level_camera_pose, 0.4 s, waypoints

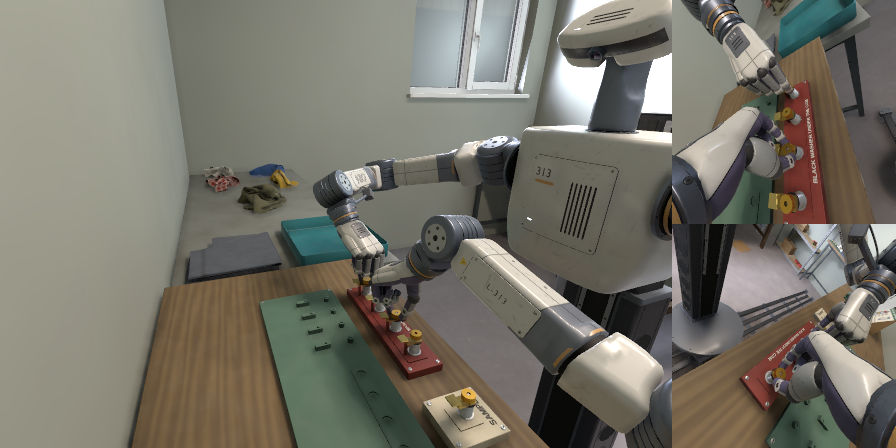R 74 397 708, 0 100 0, 66 0 -75, 4, tips 15 33 124, 16 60 125, 7 43 71, -10 40 63, -21 39 57. L 120 397 576, 0 100 0, 66 0 -75, 5, tips 17 -33 124, 15 -61 125, 6 -44 70, -10 -40 62, -21 -39 56. Base. Camera 457, 0 35 94, 100 0 0
R518599427500600500566500425004t500500500i500500500m500500500r500500500l500500500 L530599394500600500566500425005t500500500i500500500m500500500r500500500l500500500 B500500500

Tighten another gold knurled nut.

R518599427499600499548500412000t503519493i502483493m500500496r500500496l501500498 L530599394500600500547500412000t498489497i502513496m500500496r500499496l500499497
